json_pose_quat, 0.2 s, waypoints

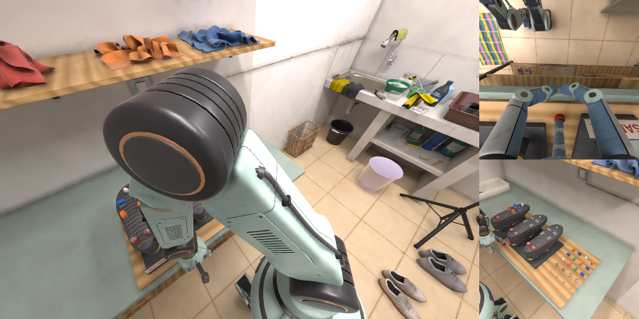R 225 214 29, 1 0 -100, 47 88 1, 52, tips 0 -11 147, 10 6 147, -69 40 147. Base. Camera 35 163 714, 53 -40 -75, -60 -80 0
{"arm": {"position": [0.225, 0.214, 0.029], "rotation": [0.007, 0.241, 0.970, 0.001], "gripper": 0.052, "thumb": [0.000, -0.011, 0.147], "index": [0.010, 0.006, 0.147], "middle": [-0.069, 0.040, 0.147]}, "base": [0.000, 0.000, 0.000]}

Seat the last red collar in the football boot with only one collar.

{"arm": {"position": [0.224, 0.213, 0.031], "rotation": [-0.002, 0.243, 0.970, 0.000], "thumb": [0.000, -0.011, 0.146], "middle": [-0.070, 0.039, 0.148]}, "base": [0.000, 0.000, 0.001]}
